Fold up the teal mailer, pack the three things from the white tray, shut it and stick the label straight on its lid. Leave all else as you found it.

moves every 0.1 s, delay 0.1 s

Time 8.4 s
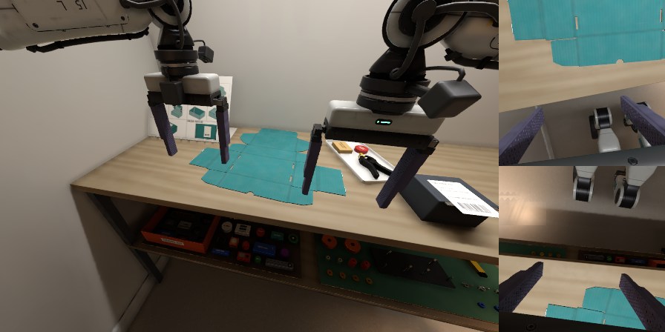C536 R546561307500600500403500525128e602505259 L469554333500600500597500475128e408499292 E515535

hold
E490502
E464505
E431510
E404514
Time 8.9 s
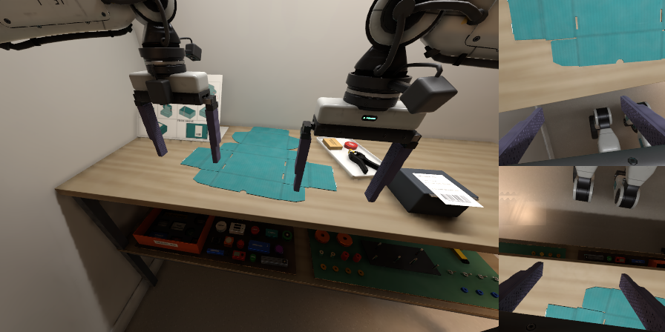C537 R535561313500600500401500512128e597505272 L456554329500600500599500488128e400498280 E507536

E393516
E403514
E431510
hold
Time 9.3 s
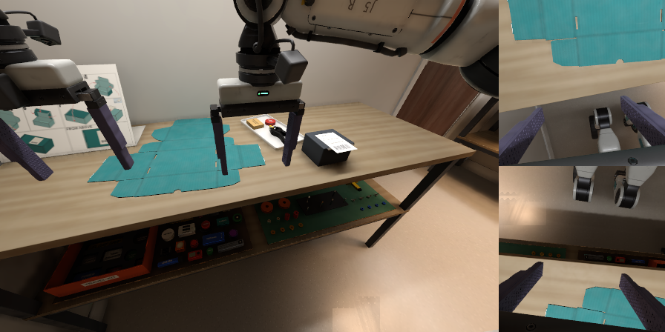C540 R500559320500600500403500474128e573503305 L420553305500600500597500526128e387497239 E485539

hold
hold
hold
hold
hold
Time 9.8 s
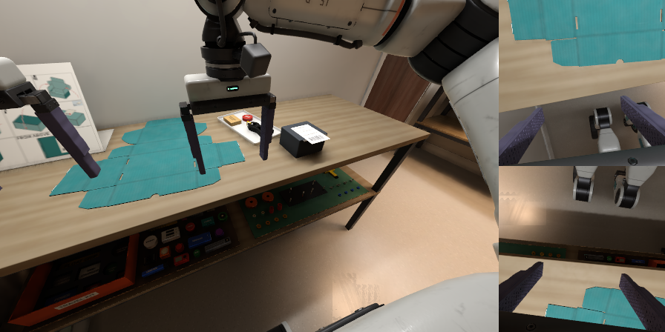C541 R492559320500600500406500466128e566503311 L414552298500600500594500534128e387497229 E480540

L500501502
L501507514501500500500
L502515529503500501500
L503521542504500502500
L503523549505500502500
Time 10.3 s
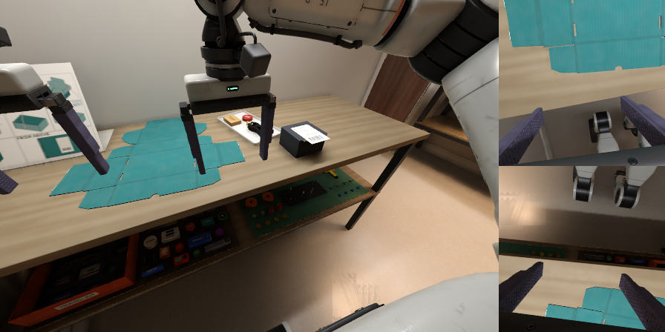C541 R492559320500600500406500466128e566503311 L414555304500600502594500534128e388498233 E480540

L503524552505500502500e519509534
L502524553506500502500e521510534
L502524553506500502500e522514533
L503526552506500502500
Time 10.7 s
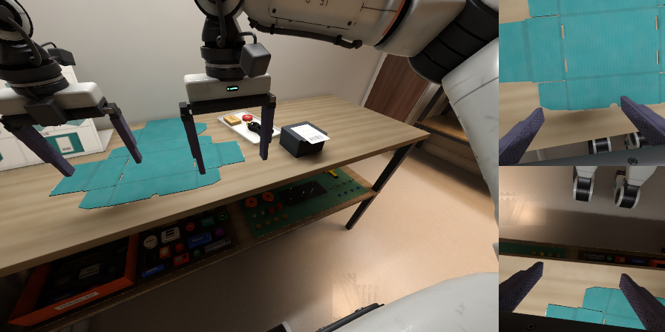C541 R492559320500600500406500466128e566503311 L416567329496600509594500534128e399504253 E480540

L503528552506500502500
L502528550506500502500
L502527543505500502500
L502524535505500501500
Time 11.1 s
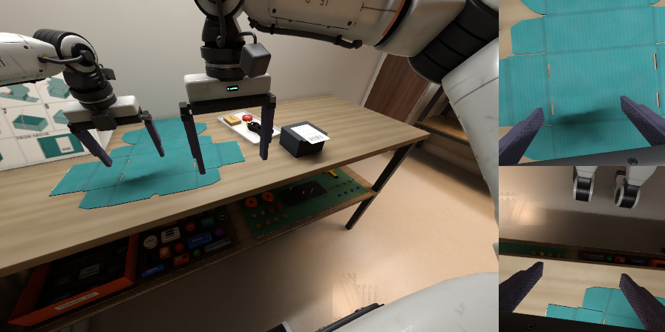C541 R492559320500600500406500466128e566503311 L417579351494599516594500535128e411515267 E480540

L501521521
L499518507
L499513501
L500508498
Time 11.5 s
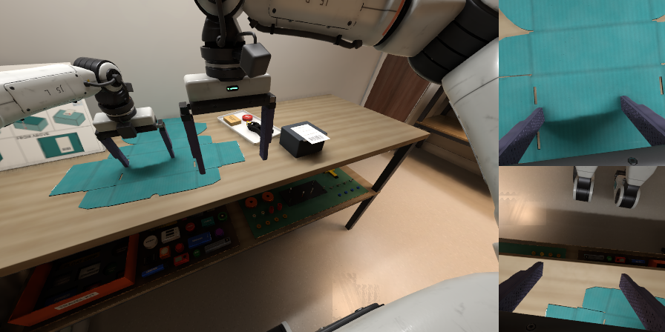C541 R492559320500600500406500466128e566503311 L417588358493598519594500534128e414521270 E480540

L505507489500499500500
L510507477
L513507470499498499500
L513507469498498499500e482484482
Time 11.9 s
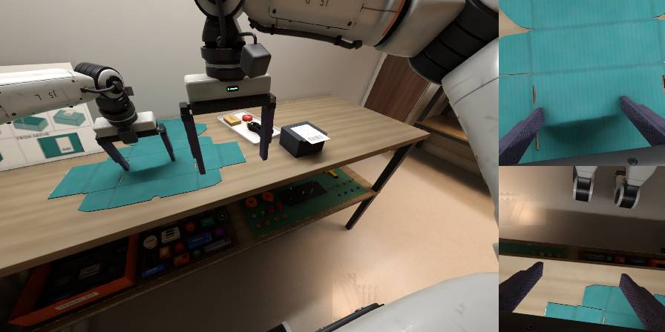C541 R492559320500600500406500466128e566503311 L419588354492597521594500535128e409517267 E480540

L513507468498498499500
L512507468498498499500
L512507468498497499500
L512507468
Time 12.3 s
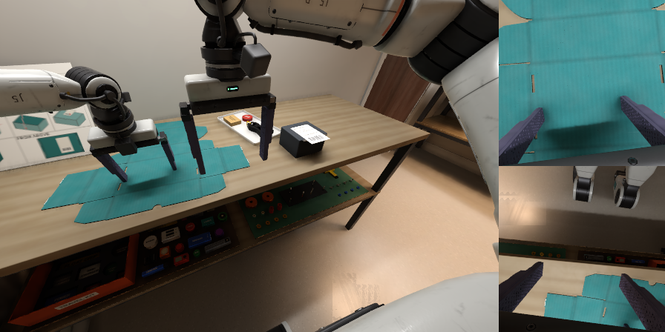C541 R492559320500600500406500466128e566503311 L424588342491597521592500538128e402510259 E480540

L512507468498498499500
L512507469498497499500
L513507469
L513507468497498498500e494492489
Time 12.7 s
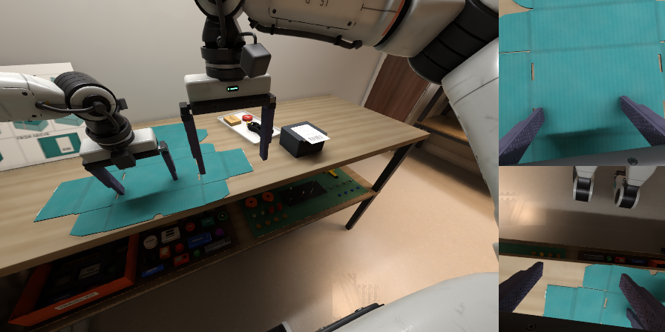C541 R492559320500600500406500466128e566503311 L429588330490597521591500541128e398506253 E480540

L512507468498497499500
L511506470
L507500479
L502491491
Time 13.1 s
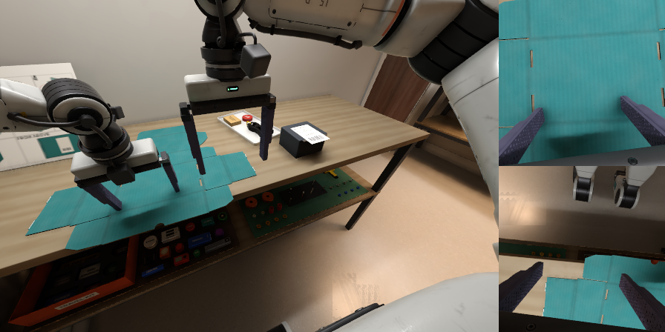C541 R492559320500600500406500466128e566503311 L434588317490597520590500544128e396501248 E480540

L500476499
L500464500
L500459500e504485491
L500462499e505486492
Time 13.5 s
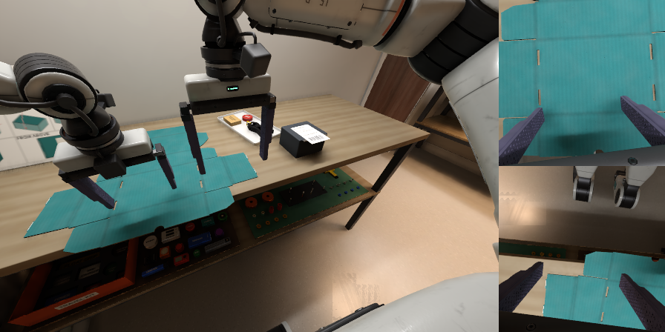C541 R492559320500600500406500466128e566503311 L435579316490598519590500544128e396499245 E480540

L500477499e504492495
L500493500
hold
hold
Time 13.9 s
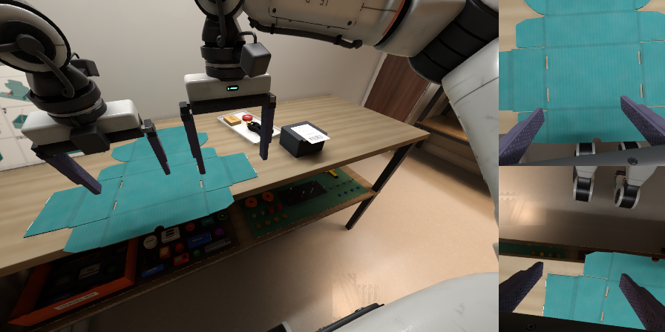C541 R492559320500600500406500466128e566503311 L435568316491598519590500544128e397494242 E480540

L500500500 E502500
E519496
E548490
E578483
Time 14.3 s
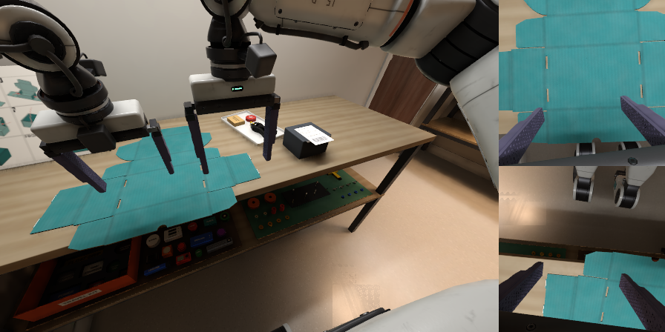C540 R496559320500600500405500470128e569503308 L438568319491598519591500540128e398495247 E482540

E596479
E594480
E571485
hold
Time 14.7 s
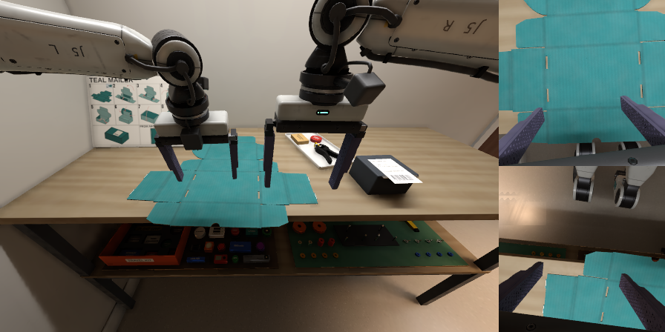C535 R534561313500600500401500511128e597505272 L481571335500598521600500499128e415497286 E507534

hold
hold
hold
hold
hold
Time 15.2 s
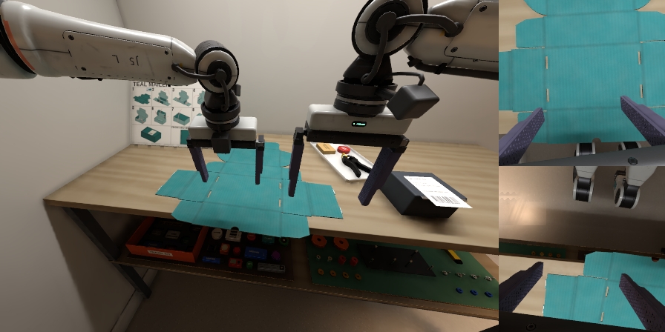C534 R540562311500600500402500517128e599506266 L488571336501598521600500493128e419497291 E510534

hold
R501500497498510504500 L501502495497506496500
R502500493496522509500 L501503489494513492500
R503501491493530512500 L501505483491517488500
R503501490490534514487 L501505479490519485486
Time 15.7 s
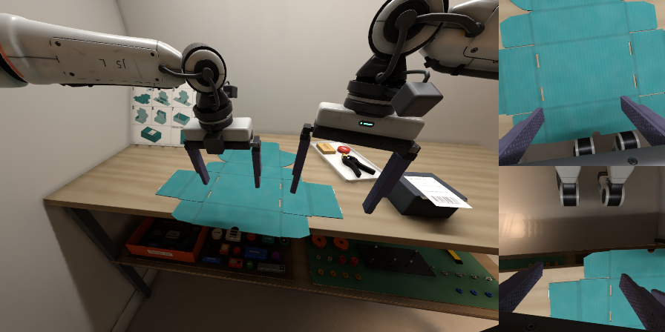C534 R540562308488599496411491545128e605508263 L488572332515598512597488477128e411503292 E510534

R502500491488535515500e525511483 L500505477490519482500
R502500492487535515475e524510481 L499504475489518480474
R502500494485534515500e523513481 L498503474489516479500
R501501495483533516485e522515481 L497501475490514477487
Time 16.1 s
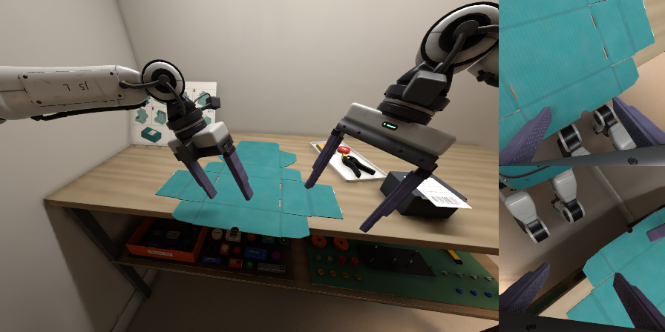C534 R541562305465593491444487582103e613512257 L488574322540591492582460459102e398513290 E510534

R501500496482533516500 L495500476490511476500
R500499498481532516488 L494500478491508476488
R500500499480531517500 L495500482492505480500
R500501501481531517488 L496499486494502484487
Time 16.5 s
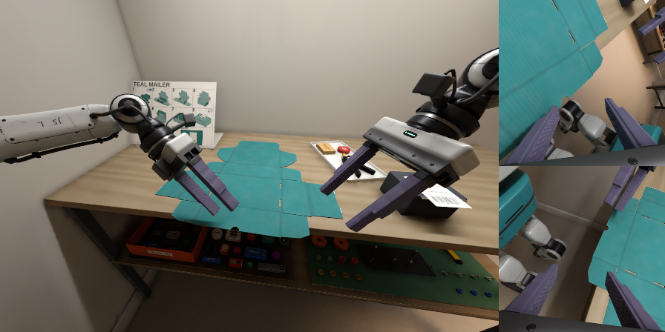C534 R542562304438578491492506600080e623519249 L486574312567569473555429456077e384529284 E510534

R499500502487532515500 L496499489495501488500e487529489
R499500503493534512489 L496500492496501490487
R499500504498536510500 L496501494497500491500
R499500505500536509488 L496500495497499492488e494537489
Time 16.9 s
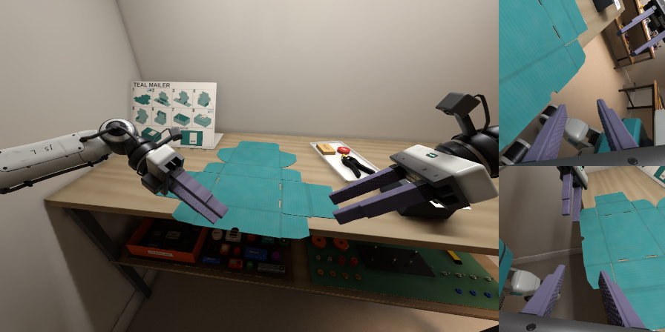C534 R541563305424561520544526586057e633529228 L484574307579552467539417461051e377544277 E510534

R498498507493533513500 L495501495497498492500e495539487
R497498509484530518494 L495501495497498492493e496534486
R497499511480528520500 L496500495497498491500e498533485
R497499513479526520500 L495500495497498490500e499536482
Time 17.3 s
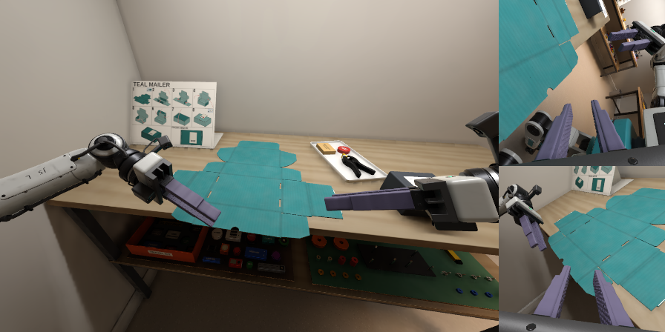C534 R540562309427551546568553550039e635532219 L482574305586540468529411465032e376560271 E510534

R496499515479524520500 L494501495496496489500e501538478
R496500516480522520500 L493502496496495489500e503540475
R496499518480521520500e496487510 L491504496496493488500e505542468
R497498521480520520500 L489505497495491487500e508543462
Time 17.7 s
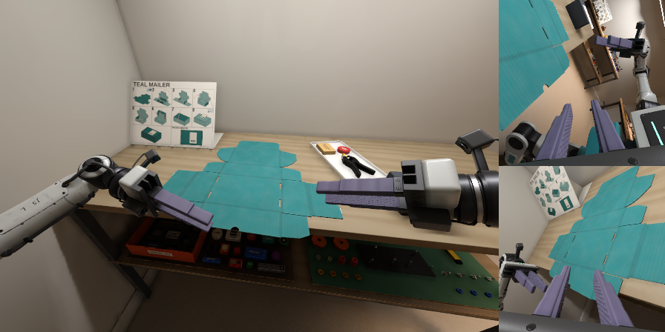C534 R538562315429545555560579512039e635530220 L480574303592526472517406471032e376572263 E510534

R496497528479520522500 L486507499494488487500e511543455
R496497535477519526500 L485510501494485487500e516542448
R497495544479516528500 L484514504494481488500e520537443
R498494551482513528500 L483517508493478490500e523530441
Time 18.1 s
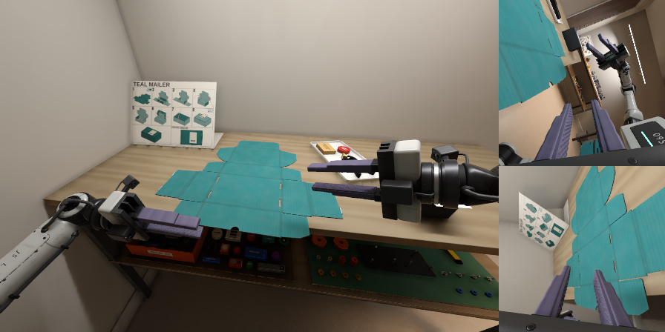C534 R536560331430537561519592466039e631523233 L473579303600503495502402482032e384595237 E510534

R500495551488507524500 L485521512492478494500e528526447
R502494548496502519500e494542531 L488522515492478497500e536525456
R505494544500498516500e491544528 L492521518492478498500e536521464
R506493541504495513500e486545527 L496520521493480500500e525511473
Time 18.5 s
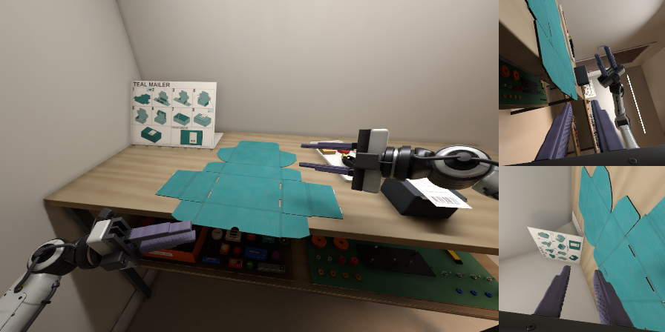C534 R537557352423522561490589455039e627539248 L467588310595497530499400494032e398605216 E510534

R507494533506495509500e485539523 L499516518494485501500
R505497517e492521510 L500508509497492500500
R502499504502500501500e498504503
R500499500e501501498
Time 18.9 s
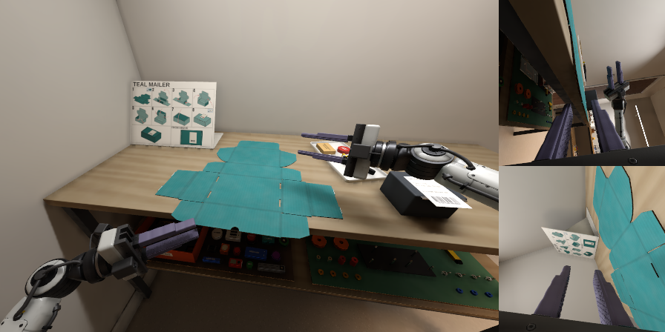C534 R538556361419513557484590459039e623549254 L467592315590499543500400500032e402606212 E510534

Re501500498
hold
hold
Le504503501
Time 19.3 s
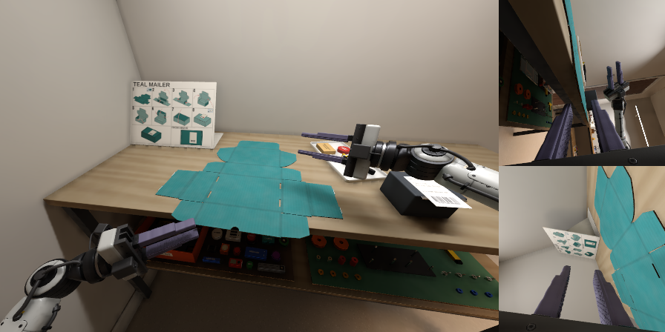C534 R539556361419512558484590459039e623549254 L467592315590499543500400500032e402606212 E510534

Le515509503
Le526515504
Le531516506
Le532514508
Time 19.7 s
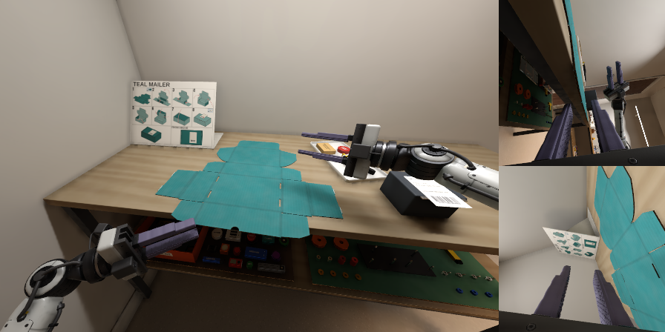C534 R539555361419512558484590459039e623549254 L467592315590499543500400499032e408610212 E510534

Le529511508
hold
L500501500499500501500
hold
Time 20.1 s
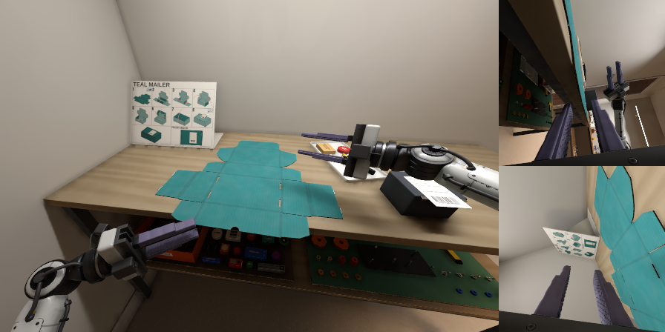C534 R539556361419512558484590459039e623549254 L467592315590500543500400500032e419615215 E510534

L501500500500500500500
hold
L502500501
L510500506
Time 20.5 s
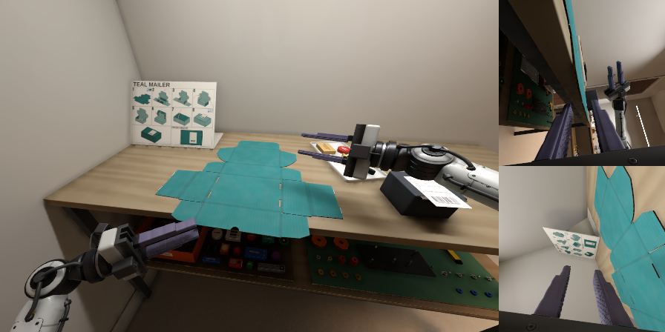C534 R539556361419512558484590459039e623549254 L467593315590500543500400500032e419615215 E510534

L518500510500501500494e508505512
L519500510
L515500508
L508500504
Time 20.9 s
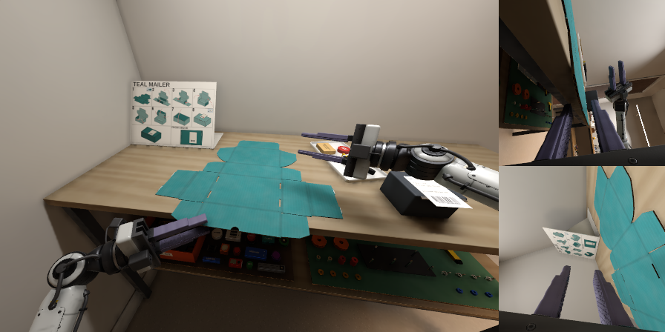C534 R539556361419512558484590459039e623549254 L474592318591500542500400500032e421616219 E510534

hold
hold
L500500500500500500474
hold
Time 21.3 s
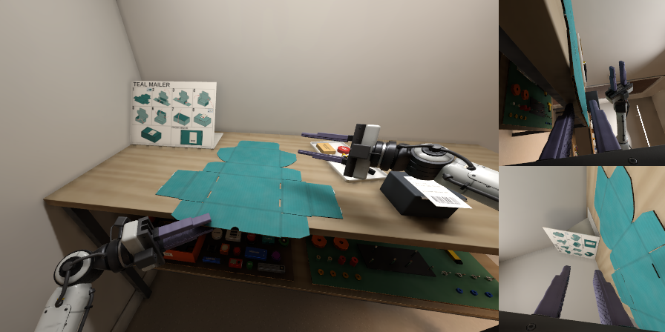C534 R539555361419512558484590459039e623549254 L475592319591500542500400500016e422617220 E510534

hold
hold
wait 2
L499488496496500501500
L496472493493500502500
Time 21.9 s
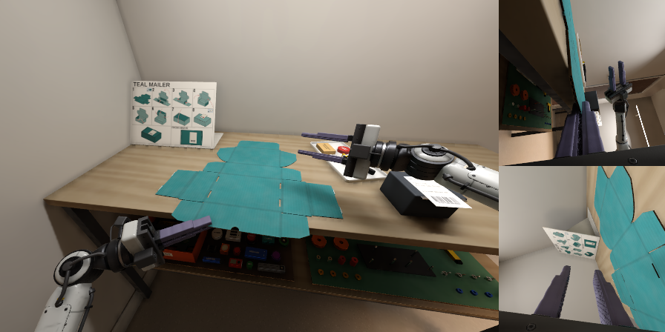C534 R539556361419512558484590459039e623549254 L475592319591500542500400500003e422617220 E510534

L492459492491501502500
L489452493490503501500
L486450497490504501500
L483450501490504501500
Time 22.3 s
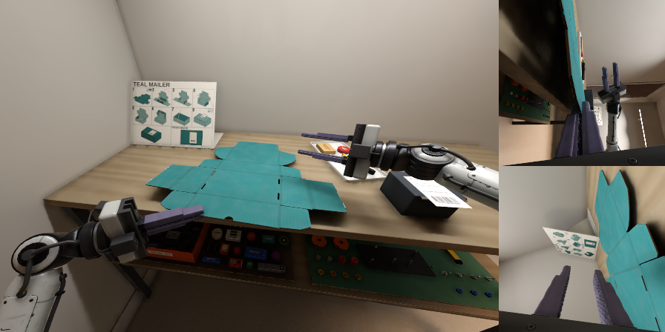C534 R539555361419512558484590459039e623549254 L472576316591509540504401514003e409613227 E510534

L479452504490505501500
L477454507490505501500
L477457510491505502500
L477460512492506502500
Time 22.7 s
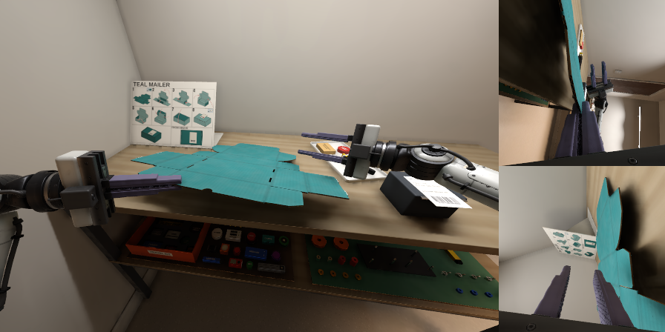C534 R539556361419512558484590459039e623549254 L462552318594519529510405531003e387594253 E510534

L477463515492506502500
L478467517493505502500
L486480511496502501500
hold
